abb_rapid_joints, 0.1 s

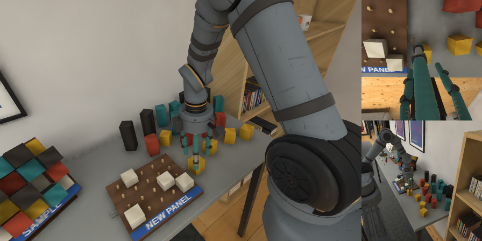R joints -70 81 34 120 -8 29 -64, 430 82 77, 0 0 -100, 71 -70 0, 72. Torso joints 833. Base. Camera 89 398 557, 65 -50 -57, -63 -77 -5
MoveAbsJ [-69.8,81.4,34.3,120.4,-7.7,29.2,-64.3], vmax, fine, tool0;
g_MoveTo 72.0;
Set_torso [833.1];
Set_base [0.0,0.0,0.0];

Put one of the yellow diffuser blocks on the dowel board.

MoveAbsJ [-70.1,81.9,37.1,120.5,-6.8,25.7,-63.6], vmax, fine, tool0;
Set_base [-0.1,0.0,0.0];
